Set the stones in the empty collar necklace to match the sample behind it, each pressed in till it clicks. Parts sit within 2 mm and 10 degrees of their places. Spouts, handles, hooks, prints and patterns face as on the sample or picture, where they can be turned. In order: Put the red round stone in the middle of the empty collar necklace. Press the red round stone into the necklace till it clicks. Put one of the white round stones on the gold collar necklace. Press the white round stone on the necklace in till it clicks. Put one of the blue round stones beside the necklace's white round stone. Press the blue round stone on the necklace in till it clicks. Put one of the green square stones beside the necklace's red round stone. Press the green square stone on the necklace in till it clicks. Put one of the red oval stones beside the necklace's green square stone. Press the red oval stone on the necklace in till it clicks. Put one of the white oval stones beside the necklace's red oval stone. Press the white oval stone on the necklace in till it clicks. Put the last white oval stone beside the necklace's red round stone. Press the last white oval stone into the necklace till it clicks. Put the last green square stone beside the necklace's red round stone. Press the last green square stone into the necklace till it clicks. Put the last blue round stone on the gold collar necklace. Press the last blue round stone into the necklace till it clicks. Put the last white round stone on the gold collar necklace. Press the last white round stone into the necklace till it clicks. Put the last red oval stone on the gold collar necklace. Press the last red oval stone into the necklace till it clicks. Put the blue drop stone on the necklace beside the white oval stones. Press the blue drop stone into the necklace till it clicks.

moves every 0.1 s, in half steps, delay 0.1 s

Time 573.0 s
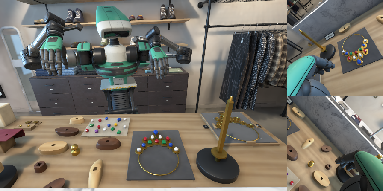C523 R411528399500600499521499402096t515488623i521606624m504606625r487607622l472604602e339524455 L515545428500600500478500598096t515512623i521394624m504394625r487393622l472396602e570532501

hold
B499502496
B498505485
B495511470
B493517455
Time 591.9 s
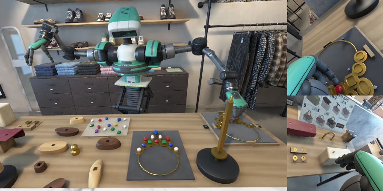C523 R345529462500600500438500421096t515488623i521606624m504606625r487607622l472604602e345525552 L607599403500600500496500600011t515472625i515436625m506456565r490457557l478459552e595517503

L500480502t499493499i500505500
L500482500m500500508
Lt500494500i501505500
Lt500496500i500504500
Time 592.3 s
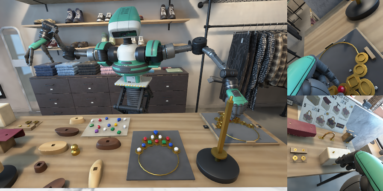C523 R345529462500600500438500421096t515488623i521606624m504606625r487607622l472604602e345525552 L607596403500600500495500600005t515468624i515440626m507457574r490459565l479461559e595516504

Lt500496500
L500502500t500498499i500503499
L500508500t500493498i501508498m500500498r500500498l500500499
L500514500t500499500i500502500m499500500r500501500l500501500
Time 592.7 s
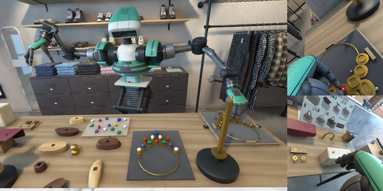C523 R346529462500600500438500421096t515488623i521606624m504606625r487607622l472604602e345525552 L607596403500600500495500600000t515464624i516444625m506457574r490459566l479461560e595516504

L502520502t501496499i501504499m500500499r500500499l500500499
L504524504500498500500t501493498i501506498m500500497r500500497l500500497
L506532503t501495498i501504498l501500497
L508538503502498500500t500496499m500500497r500500497l501500497
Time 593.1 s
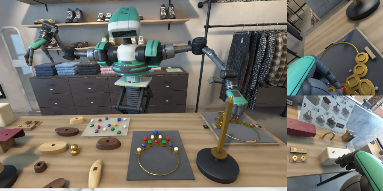C523 R345529462500600499438500421096t515488623i521606624m504606625r487607622l472604602e345525552 L607598403500600499495501600000t515461623i517447625m506456573r490460564l479461558e595517503

L508538503m500500497r500500497l501499498
L506538501m500500497l500499498
L504538502m500500497r500499498
L502538504t500495499i500504499l500499499
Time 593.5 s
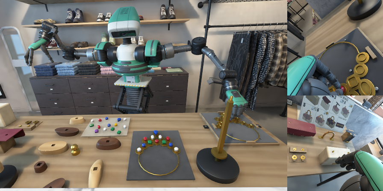C523 R344529463500600499438500421096t515488623i521606624m504606625r487607622l472604602e345525552 L607598403500600498494502600000t516462623i517447624m506456569r490460561l479460555e595517503

L505538506
L505538508
L507538505m500500501r499500501l500500501
L506538503
hold
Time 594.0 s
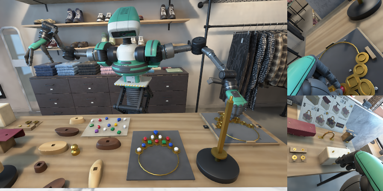C523 R344529462500600499438500421096t515488623i521606624m504606625r487607622l472604602e345525552 L607598403500600498494502600000t515461623i517447624m506456567r490459560l479459554e595517503

hold
L506528503
L506518503
L506496503
L504474504t500497499i500503499
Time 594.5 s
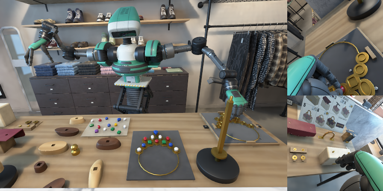C523 R345529462500600500438500421096t515488623i521606624m504606625r487607622l472604602e345525552 L607598403500600499494501600000t516461623i516447625m506456568r490459561l478459555e595517503

L500462502t500499500i500501500
L486460501t500506501i499494501m500500502r500500502l500500501
L466474501t500512501i499488501m500501503l500501503
L446490497i499488501m500501504l501502503
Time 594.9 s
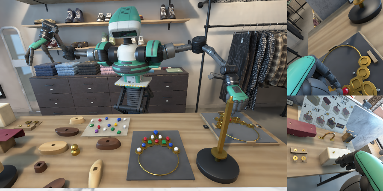C523 R346528462500600500438500421096t515488623i521606624m504606625r487607622l472604602e345525552 L606591404500600500494500600000t516462624i516445625m506456569r490459562l478459555e595515506

L421500495m500501503r500500502l501501503
L405502492i499496500m500500502r500500502e497492494
L393500493m500499502r500500502
L389498494l500500501
